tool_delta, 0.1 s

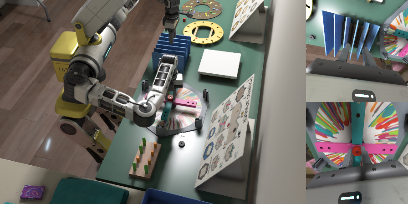R 24 1157 1201, 0 100 0, 100 0 -2, 25. L 47 1043 1506, 0 100 0, -28 0 -96, 41. Base. Camera 1227, -3 70 71, 100 5 0

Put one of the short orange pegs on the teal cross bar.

R500500500500500500511 L500500500 B500500500
